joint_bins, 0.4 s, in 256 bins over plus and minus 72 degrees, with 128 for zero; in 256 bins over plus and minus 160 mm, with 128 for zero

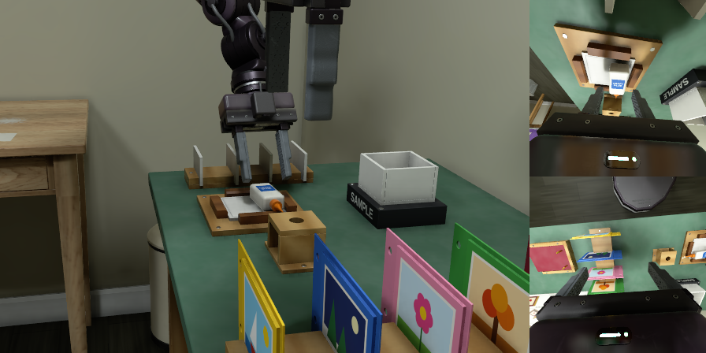R joints -36 130 42 120 -71 26 151, 418 -253 257, 0 0 -100, 0 100 0, 110. L joints 92 47 -122 97 -32 18 56, 492 113 65, 3 -56 -83, 100 5 0, 52. Torso joints 751. Base. Camera 253 -773 355, 24 92 -31, 97 -25 3

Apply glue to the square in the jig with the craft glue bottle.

127 128 128 128 128 127 128 255 121 126 128 124 132 126 126 120 130 128 128 128
